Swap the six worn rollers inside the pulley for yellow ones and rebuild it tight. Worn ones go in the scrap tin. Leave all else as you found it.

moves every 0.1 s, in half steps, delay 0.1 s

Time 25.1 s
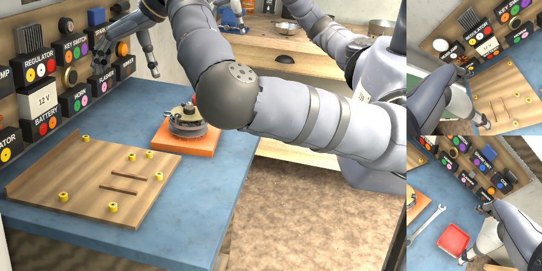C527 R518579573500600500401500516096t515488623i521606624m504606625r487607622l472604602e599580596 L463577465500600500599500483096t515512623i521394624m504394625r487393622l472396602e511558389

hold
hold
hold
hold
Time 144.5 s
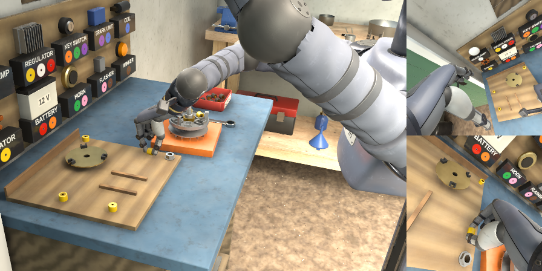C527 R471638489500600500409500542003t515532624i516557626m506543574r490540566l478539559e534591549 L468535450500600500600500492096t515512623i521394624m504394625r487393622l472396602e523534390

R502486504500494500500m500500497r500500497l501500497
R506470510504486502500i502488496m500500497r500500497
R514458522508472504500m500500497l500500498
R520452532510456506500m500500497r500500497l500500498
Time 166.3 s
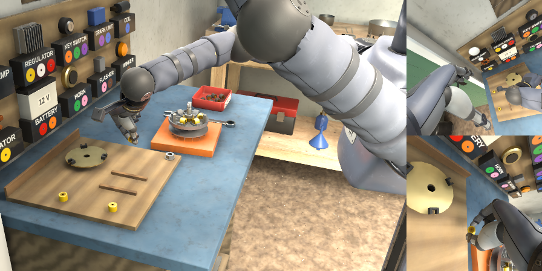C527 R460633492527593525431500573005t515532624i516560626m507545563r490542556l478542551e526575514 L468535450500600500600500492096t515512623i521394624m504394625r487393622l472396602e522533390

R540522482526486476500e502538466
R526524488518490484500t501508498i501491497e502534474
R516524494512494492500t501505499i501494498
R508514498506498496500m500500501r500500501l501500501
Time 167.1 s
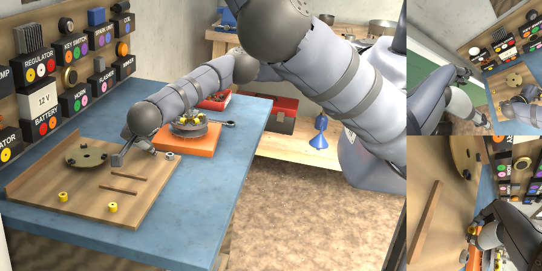C527 R471639489540578549423500564006t516531625i516560625m507545565r490542558l479541552e526585505 L468535450500600500600500492096t515512623i521394624m504394625r487393622l472396602e522533390

R500500500500498500500t500501500i500499500l500501499
Rt500499500i500501500
Rt500498500i500502500
R500496502t500497500i500503500
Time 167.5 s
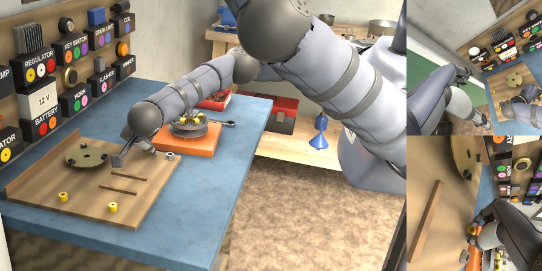C527 R470639488540578549422500563007t515531625i516561626m507545565r490542558l479541553e526585506 L468535450500600500600500492096t515512623i521394624m504394625r487393622l472396602e522533390

R502484502496494502500t500496500i500504500
R502470500494484504500t500496500i500505500m500499503r500500502l500499501
R502466500488468508500m500499505l500498505
R504468502482454510500i499502500m499501504r500497504l500499504
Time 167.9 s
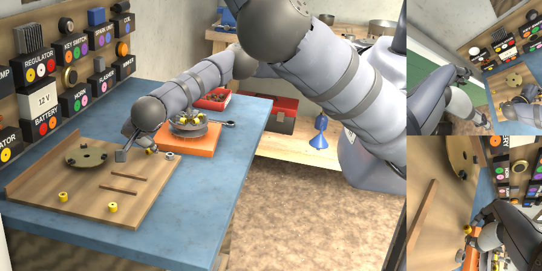C527 R471637489538579549420500561013t515527625i516565626m507545565r490542558l479542552e526582510 L468535450500600500600500492096t515512623i521394624m504394625r487393622l472396602e522533390

R508472504476442510500m499500505r500498504l500500503
R508478504472436508500m500500502r500499505l500500502
R508482506470434506500m500500502e528486616
R506486506470434502500m500500502l500500501e538492614
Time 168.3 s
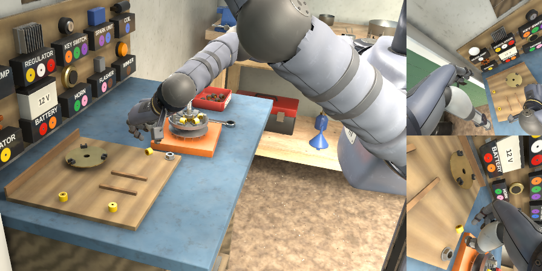C527 R471630489510589545402500522015t515525625i515568626m506544572r490540564l478540557e528577533 L468535450500600500600500492096t515512623i521394624m504394625r487393622l472396602e522533390

R504488504470434498500l500500501
R504494504470432494500
R502498506472432490500m500500501l501499501
R500502508474434488500l501499501
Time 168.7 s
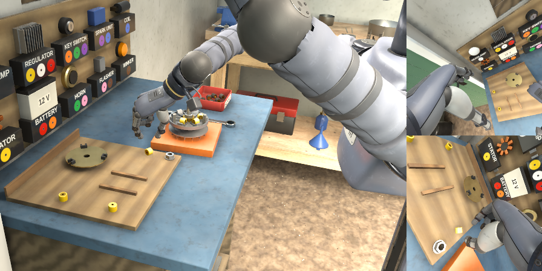C527 R471628489493597525404500473015t515525625i515568626m506544573r490540566l478540559e536577555 L468535450500600500600500492096t515512623i521394624m504394625r487393622l472396602e523534390

R498506506474438486500
R498512504478442484500
R498520504484454486500e506526506
R498524502488470490500e500520498
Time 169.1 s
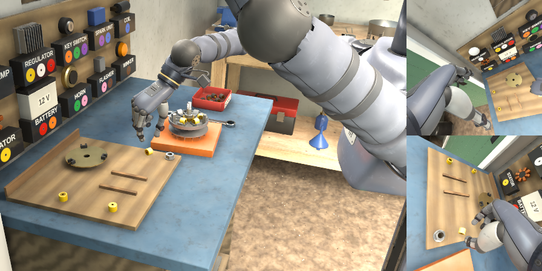C527 R471629490495600507423500437015t515525625i515568626m506544574r490540566l479539559e543583564 L468535450500600500600500492096t515512623i521394624m504394625r487393622l472396602e523534390

R498516500494484496500
hold
hold
hold
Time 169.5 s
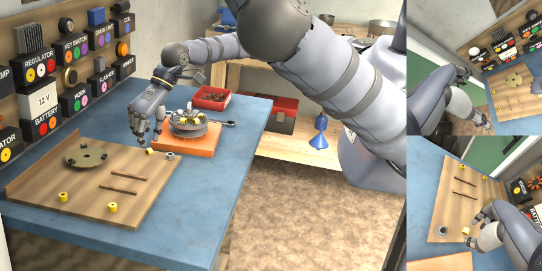C527 R471632490500600500437499423015t515525625i515568626m506544574r490540566l479539559e543586564 L468535450500600500600500492096t515512623i521394624m504394625r487393622l472396602e522533390

R502520496500502500500t500506500i500494500
R502536492502504498500
R502532492t500506500i501493500
R500516496t500505500i501493500
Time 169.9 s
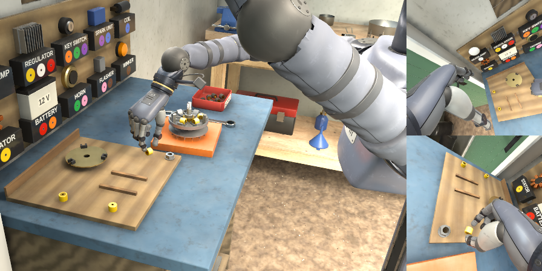C527 R471636489501600500436500424009t515530625i515564626m506544574r490540566l479539559e542588564 L468535450500600500600500492096t515512623i521394624m504394625r487393622l472396602e522533390

Rt500505500i501494500
Rt500505500i501495500
Rt500504498i501494498
R500498502t501509497i502489496m500500497r500500498l500500498
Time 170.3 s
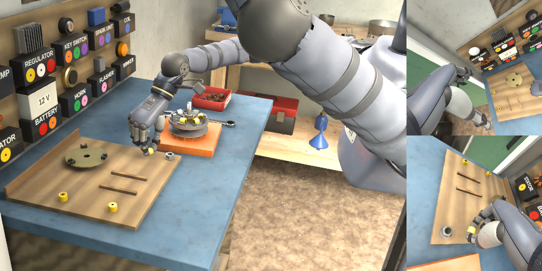C527 R471638489501600500435501424003t515533625i516559627m506544574r490540566l479539559e542588563 L468535450500600500600500492096t515512623i521394624m504394625r487393622l472396602e522533390

R504486504500504500500t501513495i502486494r500500497
R508468510502512500500m500500497l501500497
R518450524506526500500t502515495m500500497r500500497
R526438538512538498500t502514496m500500497r500500497l501501498
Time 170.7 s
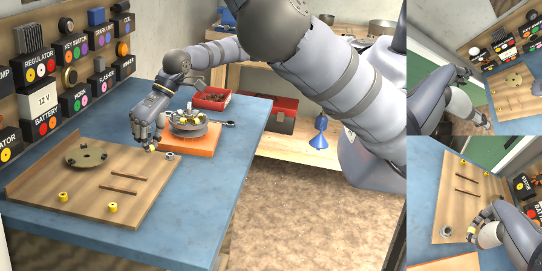C527 R472635490501600501432501426002t515534624i516557625m506544571r490540563l479539557e543587564 L468535450500600500600500492096t515512623i521394624m504394625r487393622l472396602e522533390

R536432548514550496500i502487496m500500497l500500498
R542432556516558494500m500500497r500500497l500500498e522436522
R544436562516562492500e522436518
R544440564516564490500i502486495m500500497r499501497l500501498
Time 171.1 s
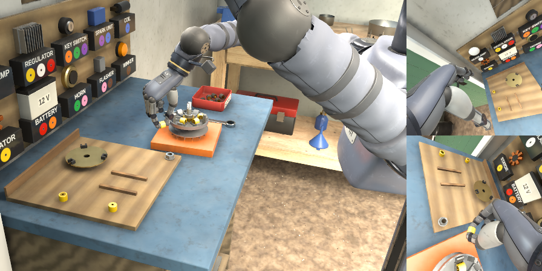C527 R479622500505599509411509454002t515534624i516558626m507544567r491540560l479539554e548575570 L468535450500600500600500492096t515512623i521394624m504394625r487393622l472396602e522533390

R544448566514566486500
R544458568514566484500m500500497l500501498
R544474568512564482500
R542494562510560482500m500501498r500501499l500501499
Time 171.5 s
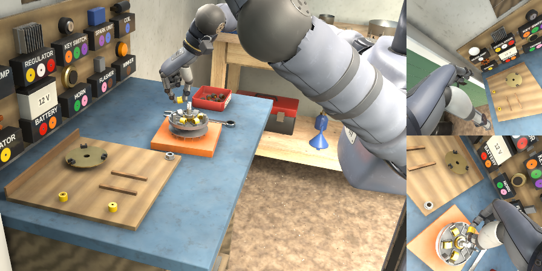C527 R489610514519597514402519502002t515534624i516558626m507544564r490541557l479541552e552566573 L468535450500600500600500492096t515512623i521394624m504394625r487393622l472396602e522533390

R532524548506546486500e510496508
R520550534504530490500
R510560518502516494500r500502499
R504556504
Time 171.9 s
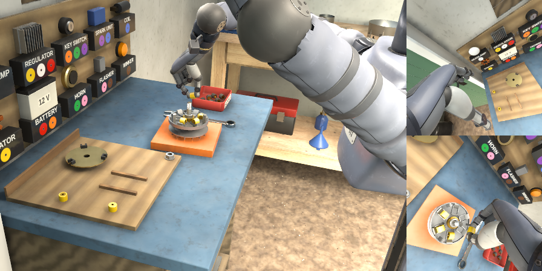C527 R497614524532594509410527535002t515534624i516558626m507545562r490542557l478541551e554565575 L468535450500600500600500492096t515512623i521394624m504394625r487393622l472396602e522533390

R502534498
hold
hold
hold
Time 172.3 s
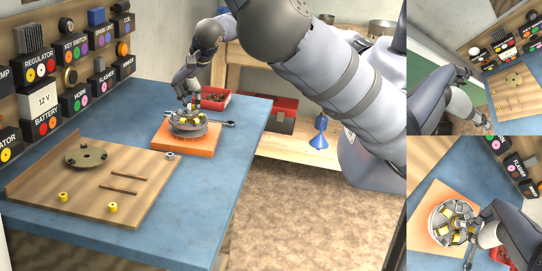C527 R497622525533594509412528538002t515534624i516558626m507545562r490543556l478542551e554568575 L468535450500600500600500492096t515512623i521394624m504394625r487393622l472396602e523533390

R498508500500504500500
R498516502500508500500
R498516502
R500510500500500502500
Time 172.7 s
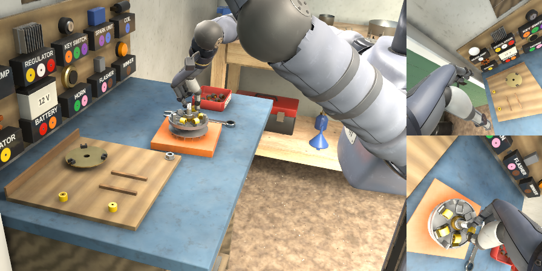C527 R497623525534594508413528540002t515534624i516558626m507545562r490543556l478542551e553569575 L468535450500600500600500492096t515512623i521394624m504394625r487393622l472396602e523533390

R500504500502496504500
R500502500504494510500
R502500498508496522500
R506500498512498532500
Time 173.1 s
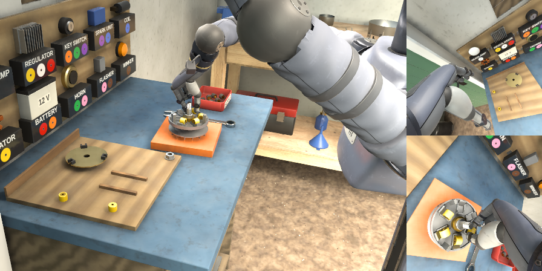C527 R497625525530595510411524539002t515534624i516558626m507545562r490543556l478542551e554570575 L468535450500600500600500492096t515512623i521394624m504394625r487393622l472396602e523533390

R508502498514502530500
R508502496510504524500
R504502496506502512500
hold
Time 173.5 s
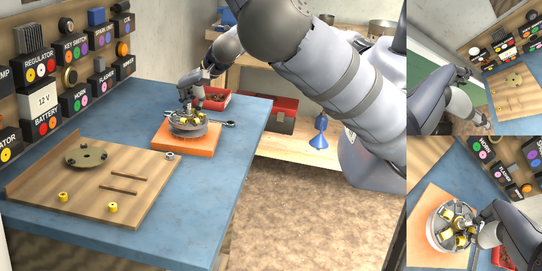C527 R497625525510598518409502541002t515534624i516558626m507545562r490543556l478542551e555570577 L468535450500600500600500492096t515512623i521394624m504394625r487393622l472396602e522533390

R500502500500500500500
hold
Rt501510497i502490497
Rt500503499i500496499
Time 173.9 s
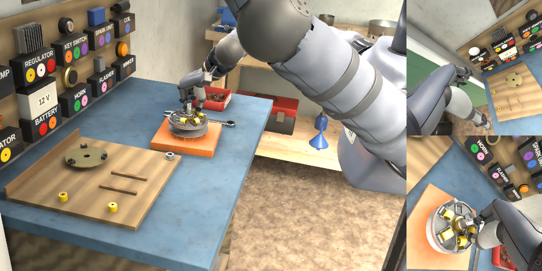C527 R497625525508598519409500541002t515534624i516558626m507545562r490543556l478542551e555571577 L468535450500600500600500492096t515512623i521394624m504394625r487393622l472396602e522533390

R500500500500498500500t500499500i500501500
Rt500498500i500502500
R502496500500502500500t500497500i499503500e498490496
R502478498500510500500t500496500i499504500
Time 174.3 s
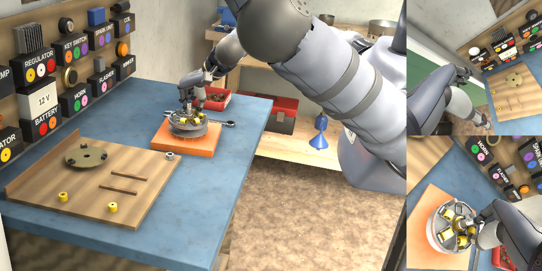C527 R497625525508598519408500540006t515532625i516560626m507545562r490543556l478542551e555571577 L468535450500600500600500492096t515512623i521394624m504394625r487393622l472396602e522533390

R502462496500518502500t500494500i499509499m500499505r500498503l500499501
R506458490502536506500i500507499m500499504r500499503l501498505
R510462486502556510500i500504500m500499507r500498506l500499504e466454456
R510472480504568510500r500499504e458434436
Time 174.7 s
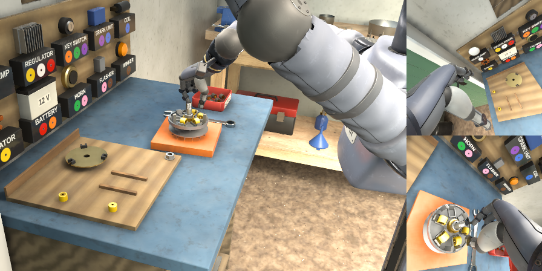C527 R499618524509598517419497558015t515526625i515568625m507544566r490542559l478540554e553567574 L468535450500600500600500492096t515512623i521394624m504394625r487393622l472396602e522533390

R512482480506572510500m500501504l500500502e460428426
R512494480506570510500m500500502r500500502e466434424
R510502484506566510500m499500502r500500502e474442428
R508512488506550506500m499500502r500500502l500500502e478460436
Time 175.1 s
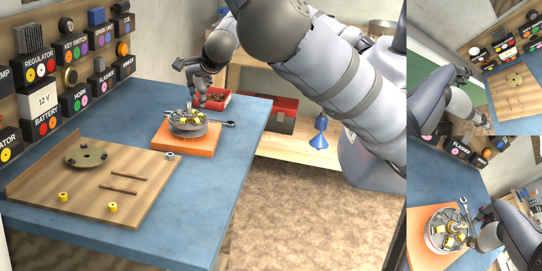C527 R501615519510598516458489590016t515525624i515568626m507544571r490541563l478540557e545553559 L468535450500600500600500492096t515512623i521394624m504394625r487393622l472396602e522533390

R506516492504534504500m500500502r500500502e484478456
R502512496502518502500m500500502r500500502e492490478
Rl501500501
hold
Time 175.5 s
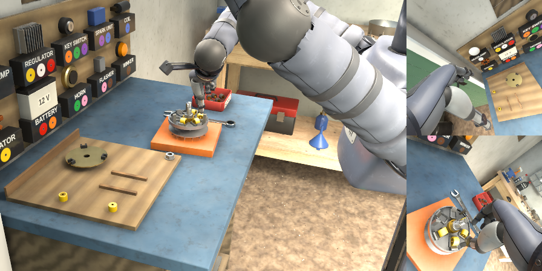C527 R502618518511598517480486597015t515525624i515568626m506544574r490541565l478540558e541547550 L468535450500600500600500492096t515512623i521394624m504394625r487393622l472396602e522533390

hold
R502512496514498504500r500499500l500499501e490492468
R502526492526498506500e480486440
R502528494522500504500e480496452
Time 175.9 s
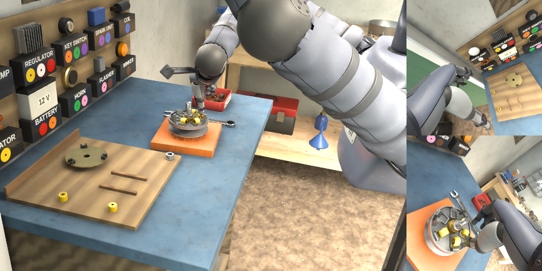C527 R502620518509597523479479596016t515525625i515568626m506544574r490540566l479539560e540546547 L468535451500600500600500492096t515512623i521394624m504394625r487393622l472396602e522533390

R502524500t500501500e488508482
R502520506e494512498
R502514506e498506500
hold
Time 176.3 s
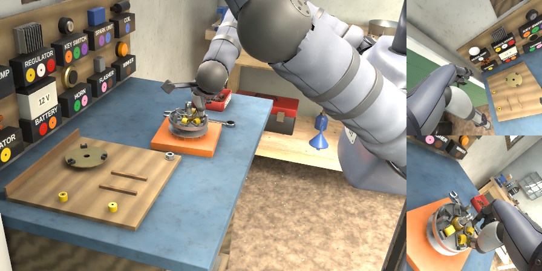C527 R502624518508595529480473594015t513526624i515568626m506544574r490540566l478539560e537547541 L468535450500600500600500492096t515512623i521394624m504394625r487393622l472396602e522533390

R498506500t502500500
Rt503500500
R498506502
hold
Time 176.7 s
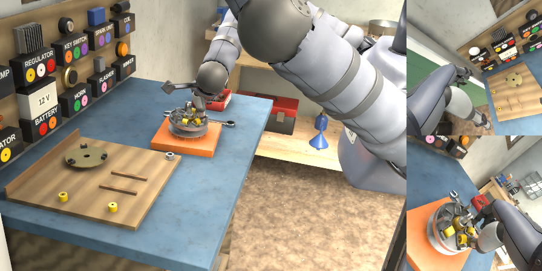C527 R503624518508595529480473594015t513526624i515568626m506544574r490540566l478539560e537547541 L468535450500600500600500492096t515512623i521394624m504394625r487393622l472396602e522533390

Ri500494499
R498506502500498500500t502500500
Ri500494500
Ri500496500
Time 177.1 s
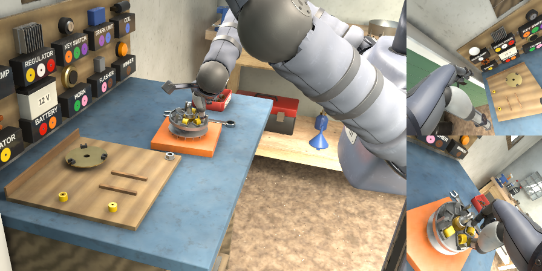C527 R503624518507595529479473594012t513526624i515563625m506544574r490540566l478539560e537547541 L469535450500600500600500492096t515512623i521394624m504394625r487393622l472396602e522533390

R500504502i500496500
Ri500499499
R502506502t502505499i501495498m500500499r500500499l501500499
Rt502510498i501491497m500500497r500500497l501500497
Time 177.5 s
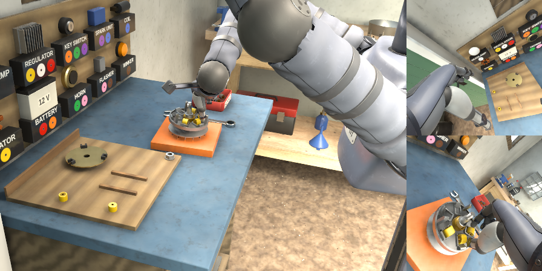C527 R503624518507595529479473594011t513526624i515561625m506544574r490540566l478539560e538546541 L468535450500600500600500492096t515512623i521394624m504394625r487393622l472396602e522533390

Rt503512497i502488496
Rt502508498i501493498m500500497r500500497l501500497
Rt502508499m500500497r500500497l501500497
Rm500500497r500500497
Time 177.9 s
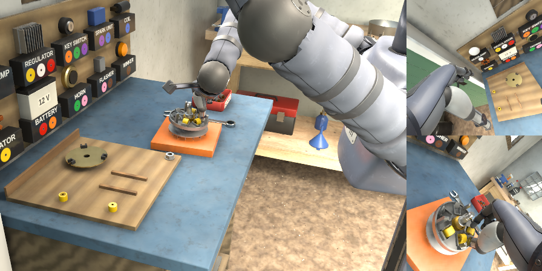C527 R503624518507595529479473594009t514527624i516559624m506544571r490540562l479539556e538546541 L469535450500600500600500492096t515512623i521394624m504394625r487393622l472396602e522533390

R498504502m500500497r500501498l500501498
R500500502m500500497
R500492502500502498500m500500497r499501499e506484494
R498488504494502496500t501507498r499501499l500501499e510476496
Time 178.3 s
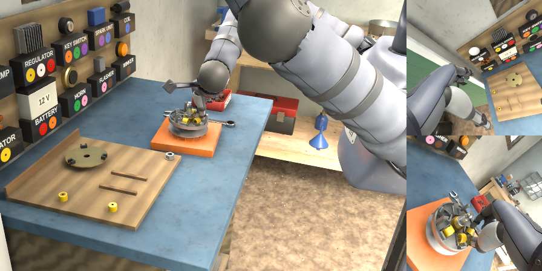C527 R503624518508595529479473594005t515530624i516556623m506544567r491540560l479540554e538546541 L468535450500600500600500492096t515512623i521394624m504394625r487393622l472396602e522533390

R498486504488502494500t500503499i500498500e516476510
R498484506478506492500t500502500m500500501
R498488510468508488500t500502500i500497500m500500501r500501500
R496492514460508486500t500500502i500502503m500499509r500499507l500498506
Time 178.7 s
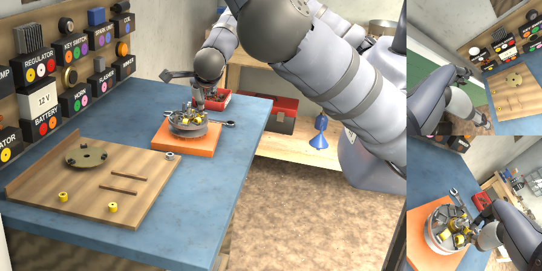C527 R503621518513598517481486597000t515535623i517553623m506544566r490541559l479541553e541542543 L468535450500600500600500492096t515512623i521394624m504394625r487393622l472396602e522533390

R498498514458508486500t499500502
R498504512464506490500t500502501i500499501
R498508508474504492500t500505500i500496499
R500506502t500506500
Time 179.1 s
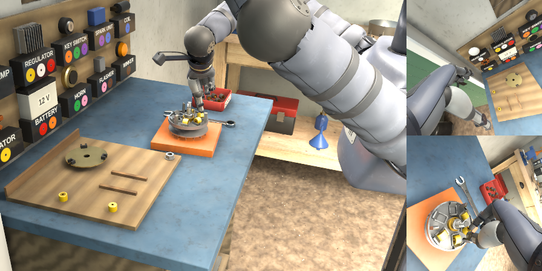C527 R502621520522597489486514598000t515536624i517553626m506543574r490540566l478539559e546546556 L468535450500600500600500492096t515512623i521394624m504394625r487393622l472396602e522533390

R500502500t500505500i500498500
R500500498500500500500t500501499i500499500
R500500500t500507498i501492498m500500499r500500499
R502498500t501510497i502490497m500500497r500500498l501501499
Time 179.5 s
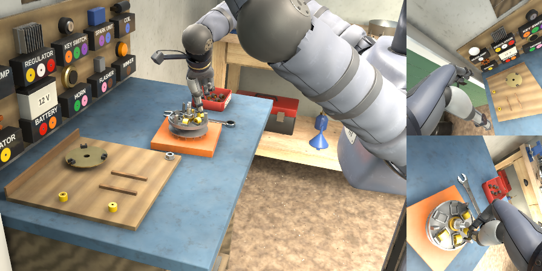C527 R502621520523596486487518598000t515539625i517551626m506543574r490540566l478539559e547547559 L468535450500600500600500492096t515512623i521394624m504394625r487393622l472396602e522533390

R502488500500496502500t501504498i501498499m500500498r500500499
R502476500502488504500t500493500i498513502m500500501r500500501l501500500
R504472500504472506500t500484500i498518501l500500501e518476506
R508478500504458510500i498519501
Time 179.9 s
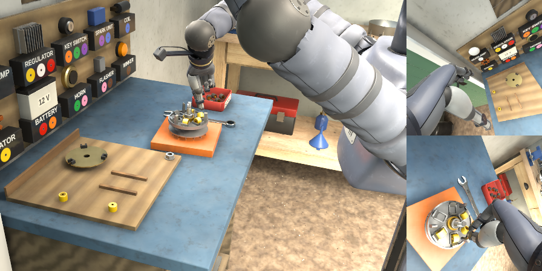C527 R503618520522597488480517597000t515536624i516554626m506543573r490540565l479539559e548546559 L468535450500600500600500492096t515512623i521394624m504394625r487393622l472396602e522533390

R512486500504444514500i499514499l500500501
R514492500502436518500i499505499
R514496502500432518500i500501499
R514502502500434518500e552506554
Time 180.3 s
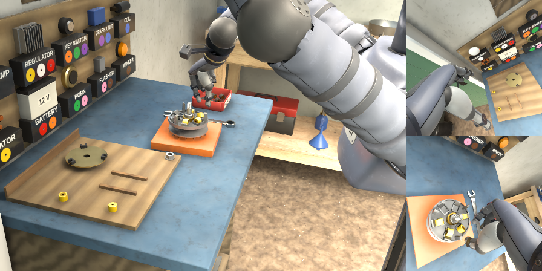C527 R505615521514599498440510580018t515524625i515570626m506543574r490540566l479539560e555543565 L468535450500600500600500492096t515512623i521394624m504394625r487393622l472396602e522533390

R512508502498436518500e554514554
R512514502496442516500e554526556
R510520502496454512500
R506524502496470508500
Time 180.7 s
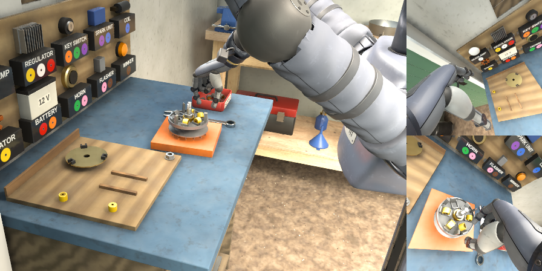C527 R507618521502600501411502545018t515523625i515570625m506543574r490540566l479539560e566546576 L468535450500600500600500492096t515512623i521394624m504394625r487393622l472396602e522533390

R502518500498486504500
R500508500498496500500
hold
R500498500
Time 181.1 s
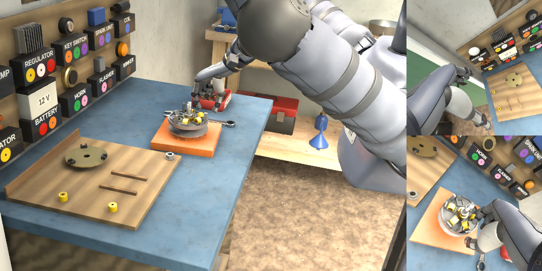C527 R507621521500600499407500536018t515523625i515570625m506543574r490540566l479539560e569550581 L468535450500600500600500492096t515512623i521394624m504394625r487393622l472396602e522533390

R502500500
R502508500
R502516500
R502516500
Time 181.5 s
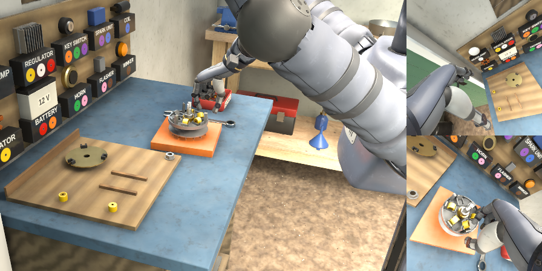C527 R507621521500600499407500536018t515523625i515570625m506543574r490540566l479539560e569550581 L468535450500600500600500492096t515512623i521394624m504394625r487393622l472396602e522533390

R500512500
R500508500
R500506500
R500504500
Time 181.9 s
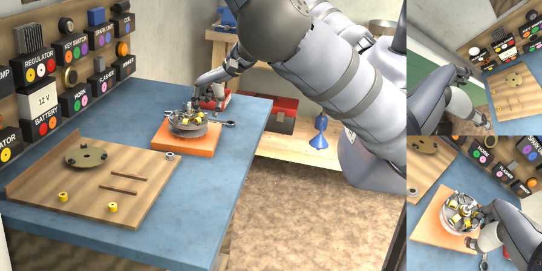C527 R507624521500600499407500536018t515523625i515570625m506543574r490540566l479539560e569552581 L468535450500600500600500492096t515512623i521394624m504394625r487393622l472396602e522533390

R500504500
R500506500
hold
R500500502
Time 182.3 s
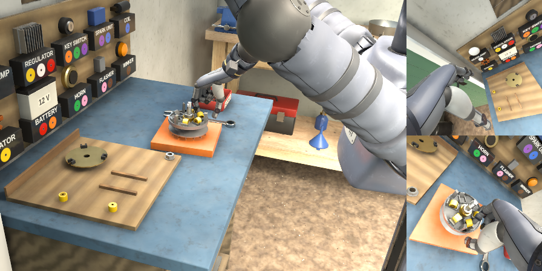C527 R507625521500600499407500536018t515523625i515570625m506543574r490540566l479539560e568552581 L468535450500600500600500492096t515512623i521394624m504394625r487393622l472396602e522533390

R500496504
R500488504
R498482502
R498486502
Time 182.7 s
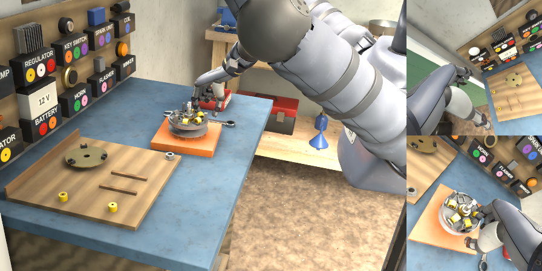C527 R507624522500600499407500536018t515523625i515570625m506543574r490540566l479539560e569552581 L468535450500600500600500492096t515512623i521394624m504394625r487393622l472396602e522533390

hold
hold
hold
R502506498
R504510498
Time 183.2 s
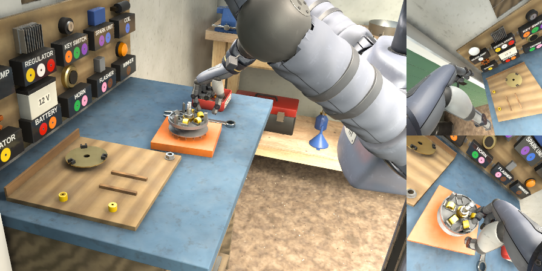C527 R507622522500600499407500536018t515523625i515570625m506543574r490540566l479539560e570552582 L468535450500600500600500492096t515512623i521394624m504394625r487393622l472396602e522533390

R502510496
R502506496
R500506498
hold
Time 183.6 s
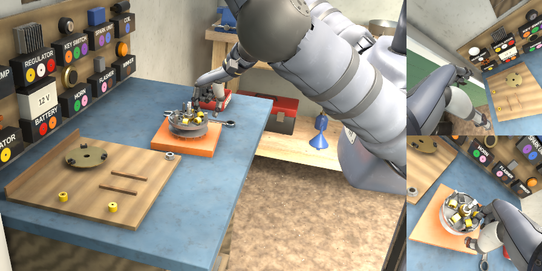C527 R507624522500600499407500536018t515523625i515570625m506543574r490540566l479539560e569552581 L468535450500600500600500492096t515512623i521394624m504394625r487393622l472396602e522533390

R500504500
R502504500e498494496
hold
hold
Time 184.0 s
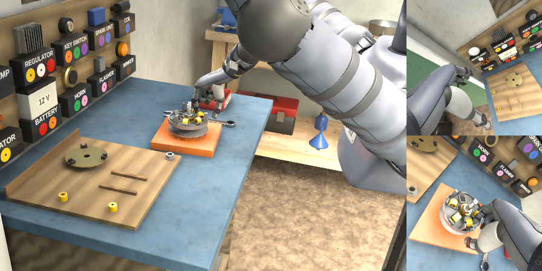C527 R508625522500600499407500536018t515523625i515570625m506543574r490540566l479539560e568552581 L468535450500600500600500492096t515512623i521394624m504394625r487393622l472396602e522533390

R500500498
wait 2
R502500498
R502500496i499499500
R502500494
